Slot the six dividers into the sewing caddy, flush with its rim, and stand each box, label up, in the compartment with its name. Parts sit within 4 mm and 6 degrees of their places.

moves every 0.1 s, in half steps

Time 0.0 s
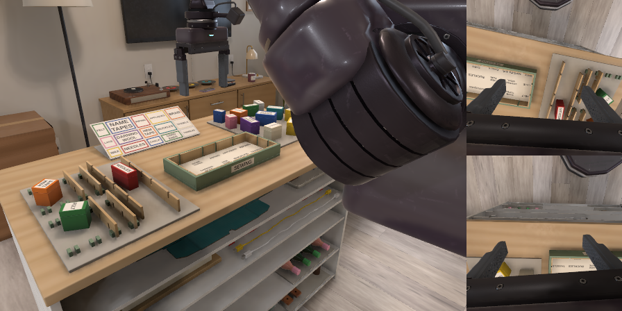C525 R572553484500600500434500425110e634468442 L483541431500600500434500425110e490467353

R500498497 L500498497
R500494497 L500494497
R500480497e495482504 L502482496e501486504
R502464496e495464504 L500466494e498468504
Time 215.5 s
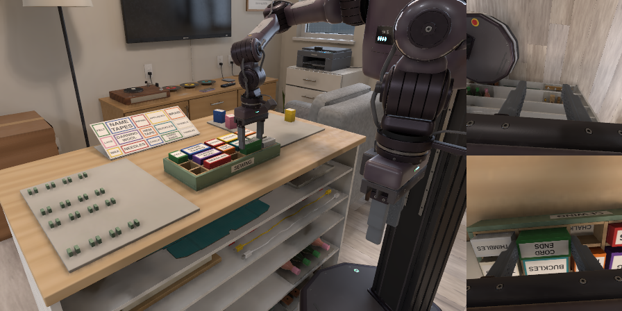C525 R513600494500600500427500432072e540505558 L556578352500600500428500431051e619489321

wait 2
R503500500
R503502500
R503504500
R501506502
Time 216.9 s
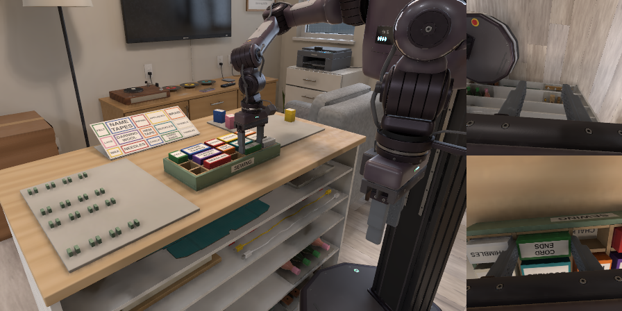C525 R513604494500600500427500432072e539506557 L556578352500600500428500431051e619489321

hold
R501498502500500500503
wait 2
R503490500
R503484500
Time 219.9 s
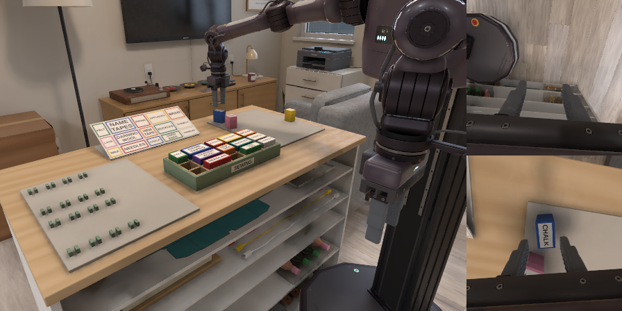C525 R483596598500600499556500583045e542503560 L556578352500600500428500431051e619488321

R501506504e490502495
hold
hold
R503498500
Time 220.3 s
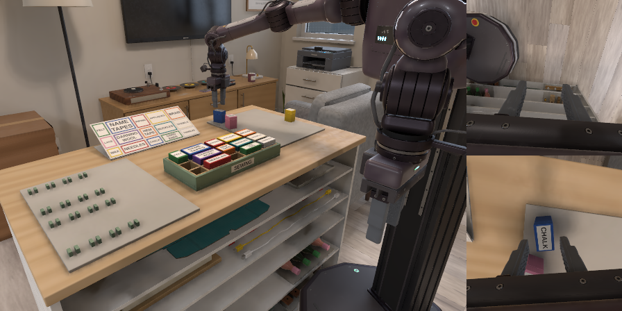C525 R483596599500600500556500583045e542503559 L556578352500600500428500431051e619489320

hold
R503498497
hold
hold
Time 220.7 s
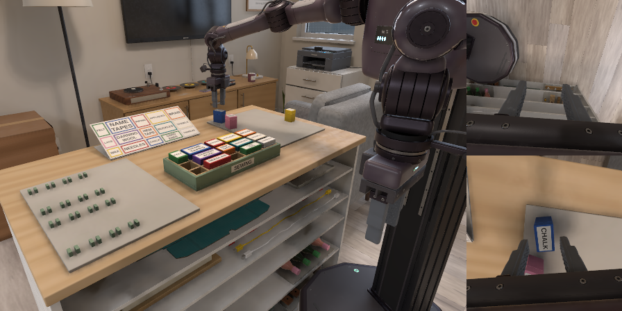C525 R483596599500600500556500583045e541504559 L556578352500600500428500431051e619489321

hold
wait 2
R505498496
hold
hold
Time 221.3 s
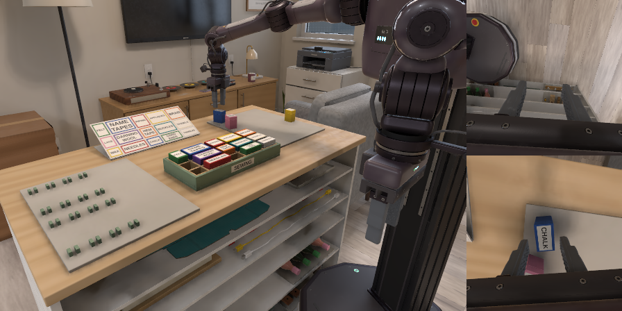C525 R483596599500600500556500583045e542503560 L556578352500600500428500431051e619489321

hold
R504506499500502500500
R506518498
R505528496
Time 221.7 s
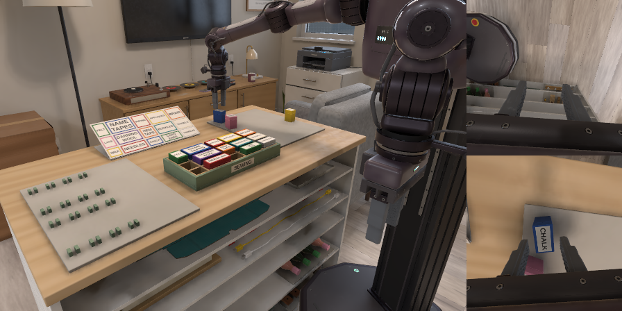C525 R483599599500600500557500582045e541504559 L556578352500600500428500431051e619489321

R503532497
R504526499
R503516497
hold
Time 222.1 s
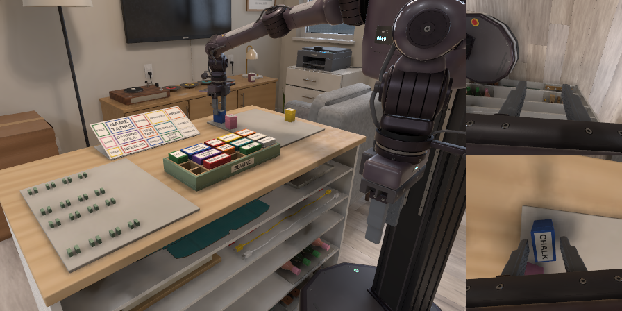C525 R483605599500600500557500582045e539508556 L556578352500600500428500431051e619489321

hold
R503496500498500501483
hold
R503500497500500500500
